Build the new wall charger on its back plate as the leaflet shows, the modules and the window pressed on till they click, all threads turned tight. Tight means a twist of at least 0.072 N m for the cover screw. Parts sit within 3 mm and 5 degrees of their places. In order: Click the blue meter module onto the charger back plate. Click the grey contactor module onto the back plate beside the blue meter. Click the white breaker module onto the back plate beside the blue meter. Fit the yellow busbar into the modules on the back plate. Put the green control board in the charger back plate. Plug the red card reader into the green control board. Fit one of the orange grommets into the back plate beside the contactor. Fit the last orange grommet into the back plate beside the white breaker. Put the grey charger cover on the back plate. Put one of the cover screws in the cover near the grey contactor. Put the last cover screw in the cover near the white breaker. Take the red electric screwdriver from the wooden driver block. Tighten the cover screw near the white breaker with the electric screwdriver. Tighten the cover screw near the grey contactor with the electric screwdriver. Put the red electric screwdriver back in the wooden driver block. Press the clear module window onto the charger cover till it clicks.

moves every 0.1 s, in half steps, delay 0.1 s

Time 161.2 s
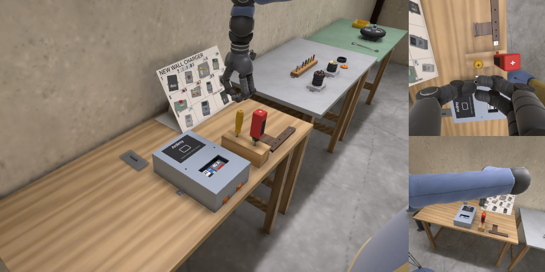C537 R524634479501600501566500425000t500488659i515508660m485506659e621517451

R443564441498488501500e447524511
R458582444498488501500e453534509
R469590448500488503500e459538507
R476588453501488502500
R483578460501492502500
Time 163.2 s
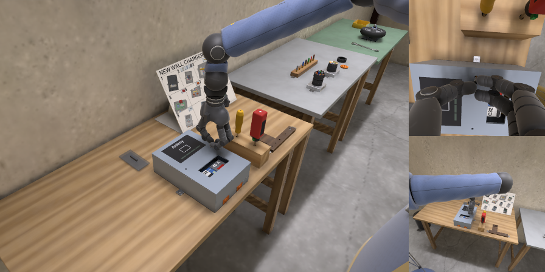C537 R509670460500600500577500436000t500488659i515508660m485506659e603531454

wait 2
R500498497
R500500497
R500502497
R500504497
R500506497
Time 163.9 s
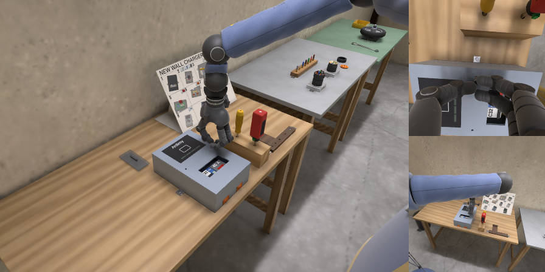C537 R509671460500600500577500436000t500488659i515508660m485506659e603531454

R500508497
R499508496
R499504496
R500500497
hold
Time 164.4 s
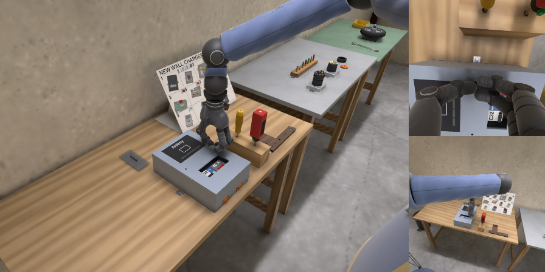C537 R509673460500600500577500436000t500488659i515508660m485506659e603533454

hold
hold
Rt500501500i500498499
Rt500499500i500499500
Rt500498500i500502500m500502500
Rt500497500i500503500m500503500
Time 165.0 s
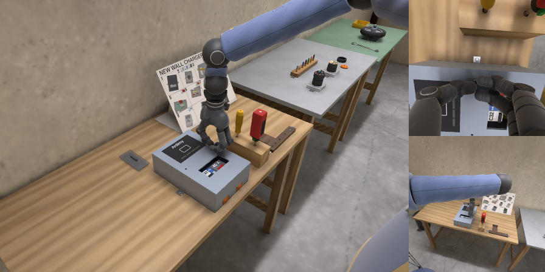C537 R509673460500600500577500436000t500487659i515509660m485507659e603533454

Rt500496500i500505500m500505500
Rt500492500i500509500m500510500
Rt500492500i500511500m500512501
hold
Ri500505500m500506501
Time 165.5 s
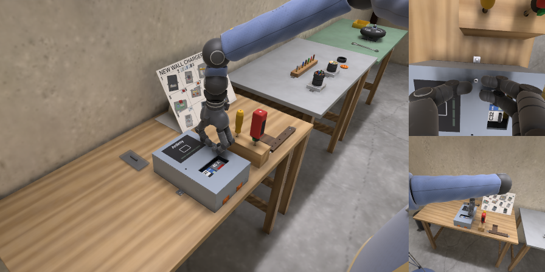C537 R509673460500600500577500436019t500478659i515520660m485519660e603533454

hold
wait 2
R500494497
R500488497e496496501
R500476497e500488500
R499458496e506484501
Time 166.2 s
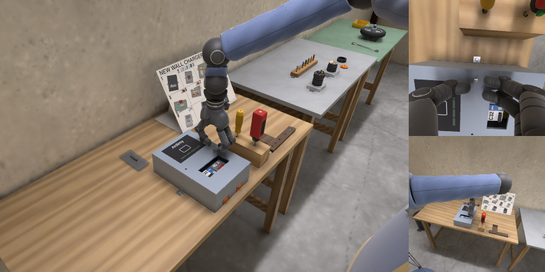C537 R509672460500600500577500436022t500477659i515522660m485521660e603531454

R499442496e508478501
R502436496e514478502
R499432498
R502454496
R500472497
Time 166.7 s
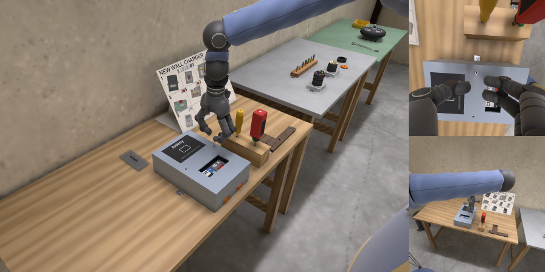C537 R509658460500600500577500436022t500477659i515522660m485521660e607525454

R499486498
hold
hold
hold
R507490502500506500500t500501500i500499500m500499500
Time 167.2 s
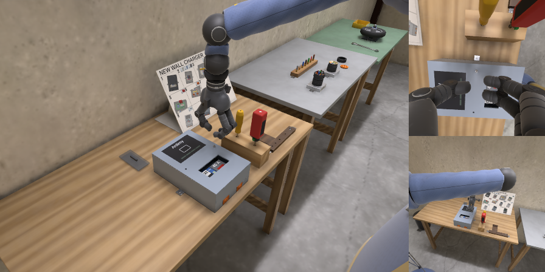C537 R509656460500600500577500436022t500477659i515522660m485521660e607524454

R514482514500514500500
R526470533500526500500
R537458547502538499500
R553444560502552499500
R560436570501560502500e555484489
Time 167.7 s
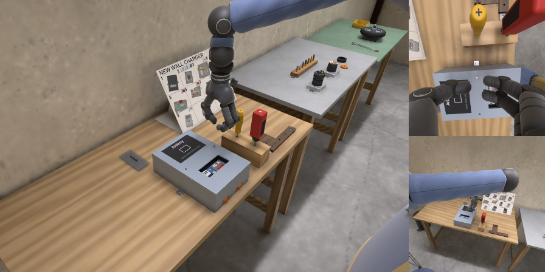C537 R515649468500600500561500421020t500478659i515521660m485521660e616523452

R568434574500564500500
R574438571502566499500
R580450572502568499500
R584464571502566499500
R588478573502566499500e546500487
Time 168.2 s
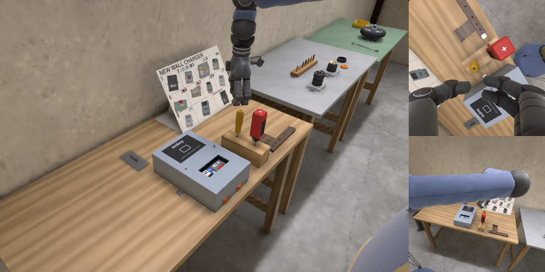C537 R534635488500600500506500400020t500478659i515521660m485520660e633521449

R593492572502566499500
R590508566502566499500
R590522559502568499500
R584542551502566499500
R578560548502566499500
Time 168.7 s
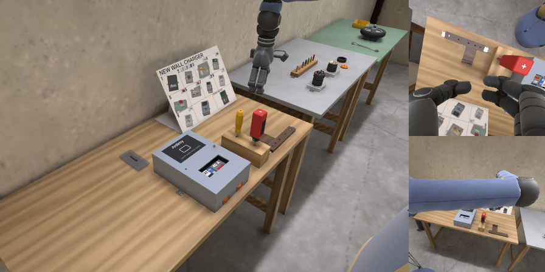C537 R557637506500600500448500415020t500478659i515521660m485520660e644524445

R576576542502566499500
R572582537503566500500e508524497
R573586531503566500500e505526496
R575586530503566500500e498528501
R579586527503566500500
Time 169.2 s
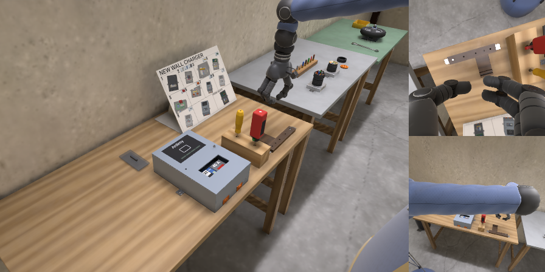C537 R577658517500600499408500460020t500478659i515521660m485520660e647530444

R577584523503562500500
R575582517503558500500
R566578512503552500500
R549564507503538500500
R534550504503526500500
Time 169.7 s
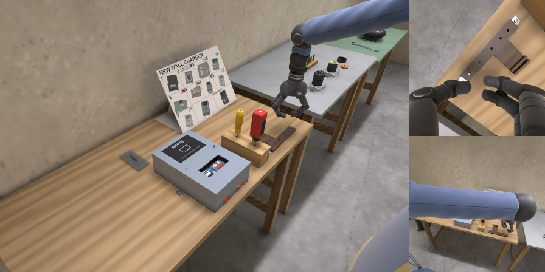C537 R596681523500600499401500512020t500478659i515521660m485520660e647538443

R516532500
R506516498500504500500
hold
R499498496
hold
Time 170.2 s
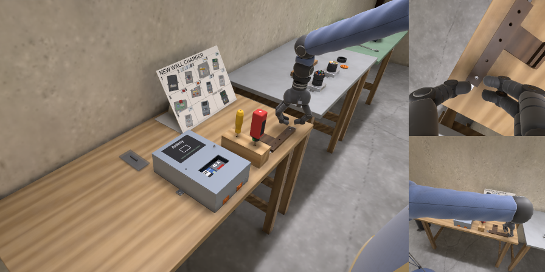C537 R599688524500600499402500520020t500478659i515521660m485520660e646540444

hold
R500500497
R500506497
R500512497
R500516497
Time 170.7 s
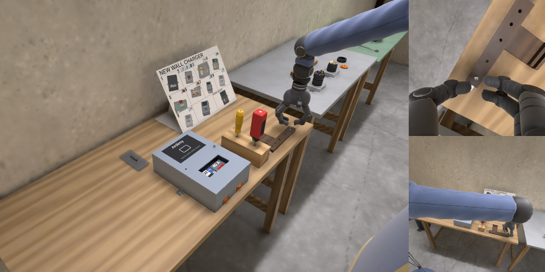C537 R599689524500600500402500520020t500478659i515521660m485520660e645541444

R500518497
R502516496
R500508497
R499502496
R499500496
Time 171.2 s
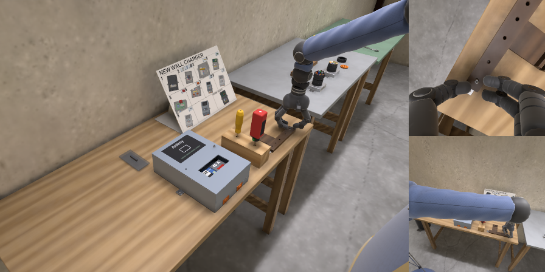C537 R599693524500600500402500520020t500478659i515521660m485520660e643543444

hold
R500496497
hold
Rt500504500i500496500m500496500
Rt500505500i500495500m500495500
Ri500495500m500495500
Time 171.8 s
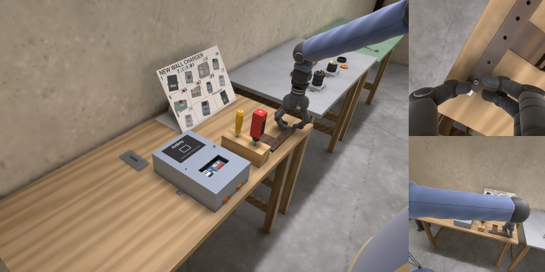C537 R599694524500600500402500520017t500480659i515519660m485519660e643543444

Rt500504500i500495500m500495500
Rt500503500i500495500m500495500
Rt500503500i500495500m500495500
Rt500504500i500495500m500495500
Rt500504500i500495500m500495500
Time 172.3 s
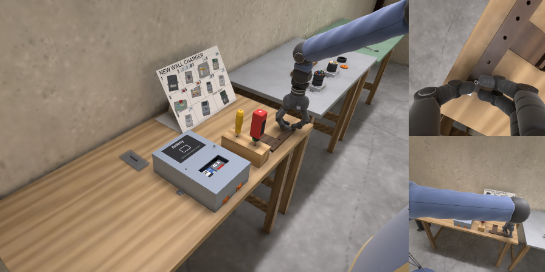C537 R599694524500600500402500520003t500486659i515511660m485511660e643543444

Rt500504500i500495500m500496500
Rt500500499i500499499m500500499
Rt500501498i500498498m500499499
R500496497m500500499
R500492497t500503499i500497499m500498500
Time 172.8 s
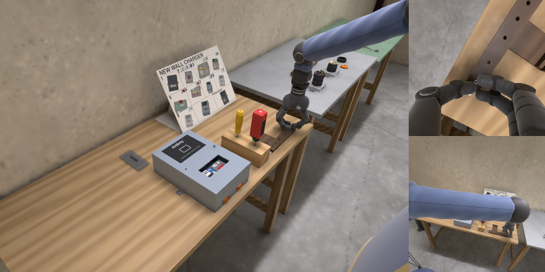C537 R599694524500600500402500520000t500488658i515509660m485508659e643543444

R500488497
R500486497e488496501
R499486496
hold
hold
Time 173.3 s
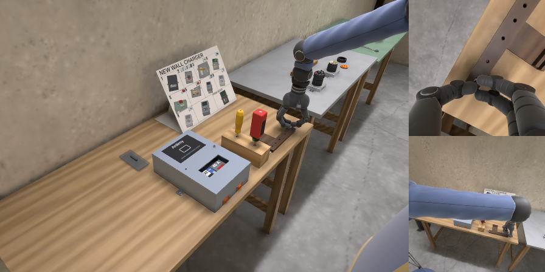C537 R599692524500600500402500520000t500489659i515509660m485506660e644542444

hold
R502494496
R500490497
R496482495
R491474492
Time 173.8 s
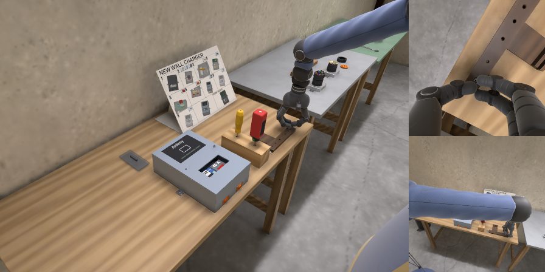C537 R599691524500600500402500520000t500489659i515509660m485506660e644541444

R477460487500498500500
R461446483500494500500
R440432476500492500500
R427422469500490500500
R419416462500490500500
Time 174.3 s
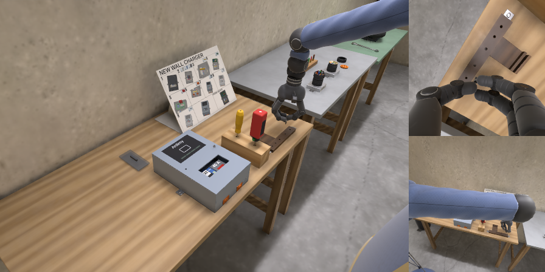C537 R587676519500600500401500514000t500489659i515509660m485506660e647536444

R419416459500490500500
R418414458499490498500e479476509
R419412455497488500500e478476507
R420412453497488500500e476476509
R425414450499490498500
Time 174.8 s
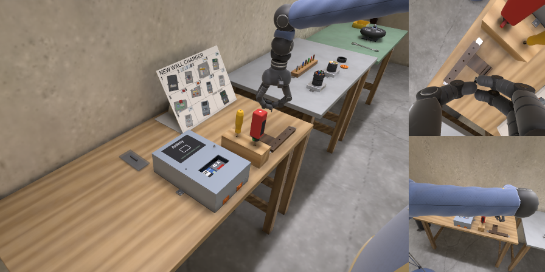C537 R566655509500600501400500505000t500489659i515509660m485506660e646529444

R424414448499490498500
R422416447497488500500
R420428443498488501500
R419444439498490501500
R414462433499490498500e442468517
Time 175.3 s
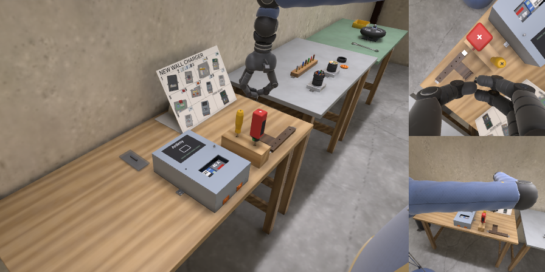C537 R546636495500600501400500495000t500489659i515509660m485506660e640525447

R408476425499488498500e434452519
R405486422500488500500e425462518
R408496419497490500500i500496498e434484516
R411504420498490501500e426496515
R414514420498488501500e427502514
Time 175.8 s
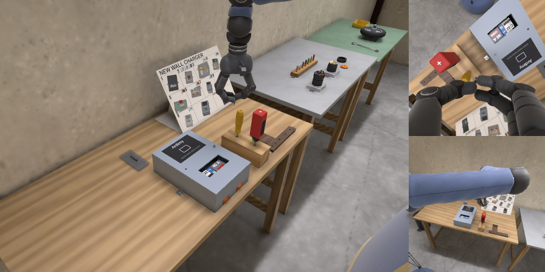C537 R521634475501600501401501485000t500489659i515509660m485506660e622517451

R417528420498488501500e429510513
R421540422498490501500e425516511
R424554420500488500500
R428558422501488502500
R431564419500488503500
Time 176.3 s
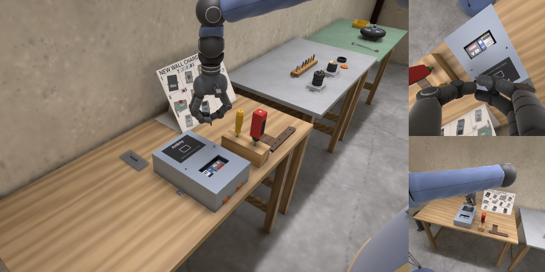C537 R503644457501600500403501476000t500489659i515509660m485506660e605519454

R434564420498490501500e421530503
R441562422498490501500
R446558428501490502500
R460554440501492502500e451550496
R471542457
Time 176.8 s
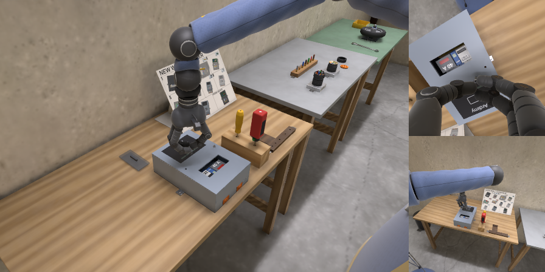C537 R487661438501600500406501467000t500488659i515509660m485506660e584528454

R487528477498498501500
R494514489
R499506496
R500500497
hold
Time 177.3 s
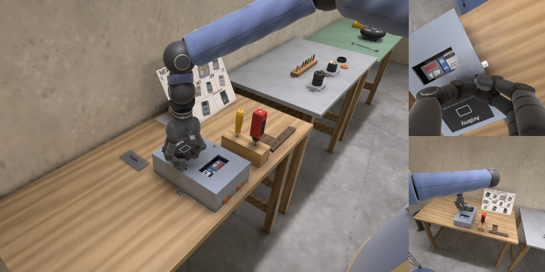C537 R484667434500600500406500465000t500488659i515509660m485506660e579534453

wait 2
R499500498
R498504497
R498506497
R499506496
R500506497
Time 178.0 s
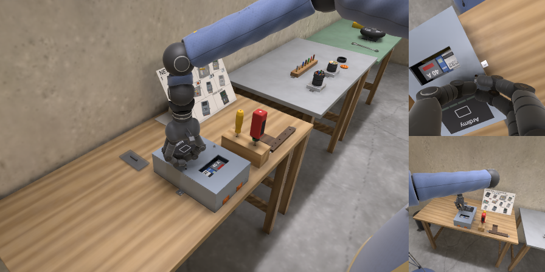C537 R483669434500600500406500465000t500488659i515509660m485506660e578534453

R500504497
hold
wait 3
R502500496
R502502496
R502504496
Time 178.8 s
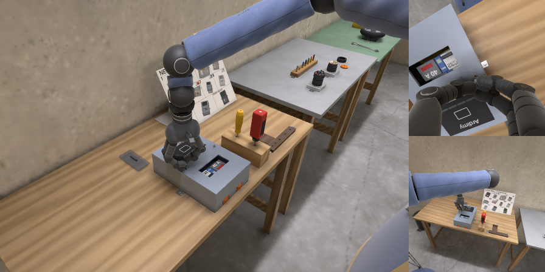C537 R483670434500600500406500465000t500488659i515509660m485506660e578535453

R499506496
R499510496
R500510497
R502506499
R500500497
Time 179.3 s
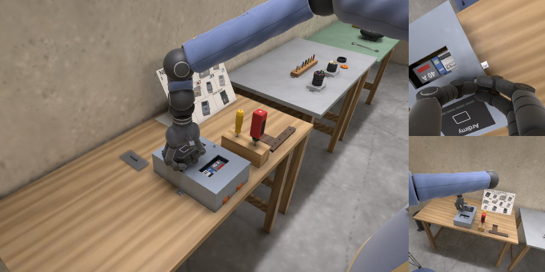C537 R483673434500600500406500465000t500488659i515509660m485506660e577537453

R500498497
hold
hold
Rt500501500i500498499
Rt500500501i500499500
Rt500498500i500502500m500502500
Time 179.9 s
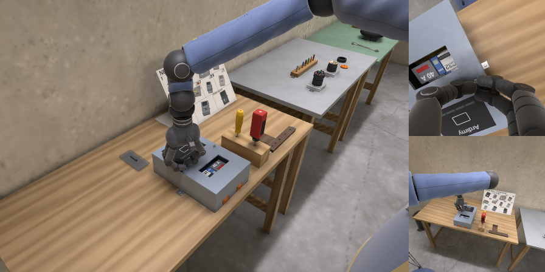C537 R483673434500600500406500465000t500488659i515509660m485506660e577537453

Rt500497500i500503500m500503500
Rt500496499i500505500m500505500
Rt500491500i500510500m500512501
Rt500491500i500511500m500513501
hold
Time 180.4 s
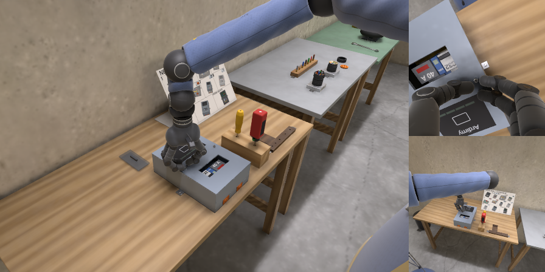C537 R483673434500600500406500465015t500480659i515517660m485516660e577537453

Ri500504500m500505500
hold
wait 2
R500494497
R500488497
R500476497
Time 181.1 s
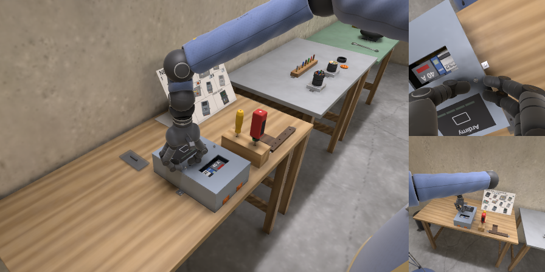C537 R483672434500600500406500465022t500476659i515521661m485521660e578537453

R500460497
R500444497e510474503
R501432494e512464503
R500436497
R499452496
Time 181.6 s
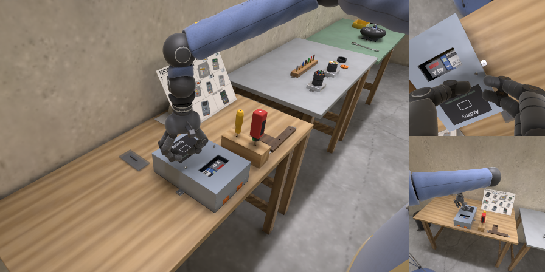C537 R483660434500600500406500465022t500476659i515521661m485521660e580531453

R500472497
R500488497
hold
hold
hold
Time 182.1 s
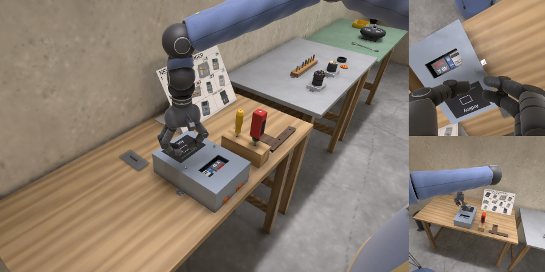C537 R483656434500600500406500465022t500476659i515521661m485521660e581528454

Rt500498502i500503502m500503502
Rt500484513i500517513m500517513
Rt500459521i500542520m500542520
Rt500445516i500556516m500557516
Rt500451506i500551505m500551505
hold
